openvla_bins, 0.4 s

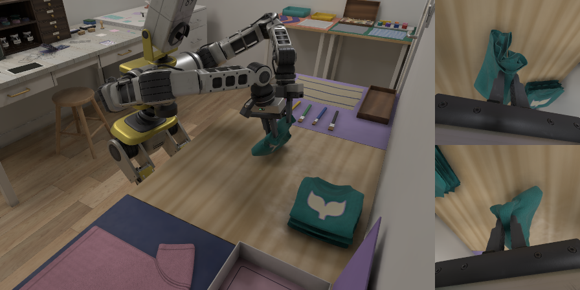R 175 -39 1016, 28 78 56, -81 -12 57, 11. L 236 -89 1096, 4 98 20, 80 8 -59, 12. Base. Camera 660, 1 -83 -56

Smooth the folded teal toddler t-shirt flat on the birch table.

130 126 100 119 135 115 20 130 126 100 119 134 113 21 128 128 128
